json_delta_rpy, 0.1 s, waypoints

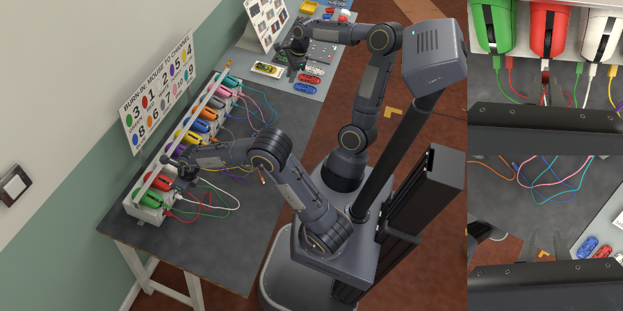R 386 -418 237, 7 5 -100, 59 -81 0, 26. L 575 185 105, 25 1 -97, 1 -100 0, 11. Base. Camera 147 739 1187, 24 -57 -79, -91 -41 2

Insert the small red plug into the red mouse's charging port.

{"right": {"position": {"x": -0.4, "y": 0.5, "z": 0.3}, "rotation": {"roll": 0.0, "pitch": -0.1, "yaw": 0.1}}, "left": {"position": {"x": 0.0, "y": 0.3, "z": -0.4}, "rotation": {"roll": -0.1, "pitch": -0.2, "yaw": -0.5}, "grip": 0.00}, "base": {"forward": 0.0, "left": -0.1, "turn_left": 0.0}}
